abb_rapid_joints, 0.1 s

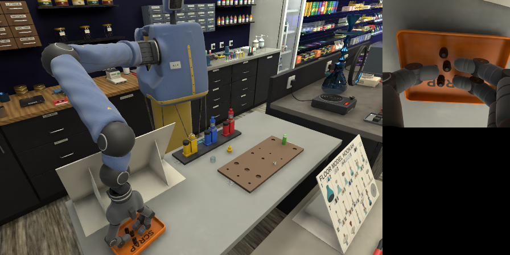R joints 104 45 -127 70 -68 18 5, 890 -544 14, -1 0 -100, -35 94 0, 20, tips 0 -22 159, 15 21 161, -15 21 160. Torso joints 687. Base. Camera 1379 -538 640, -80 37 -48, 44 89 -5
MoveAbsJ [103.5,44.6,-126.7,70.3,-67.7,17.7,5.4], vmax, fine, tool0;
g_MoveTo 20.3;
Set_thumb [0.0,-22.1,159.0];
Set_index [15.2,20.7,160.6];
Set_middle [-15.2,20.8,160.2];
Set_torso [687.4];
Set_base [0.0,0.0,0.0];

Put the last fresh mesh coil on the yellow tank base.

MoveAbsJ [104.6,44.8,-126.3,70.9,-68.8,17.8,5.6], vmax, fine, tool0;
g_MoveTo 20.1;
Set_thumb [0.0,-21.5,159.1];
Set_index [15.2,20.3,160.6];
Set_middle [-15.2,20.4,160.1];
Set_base [0.2,0.0,0.0];
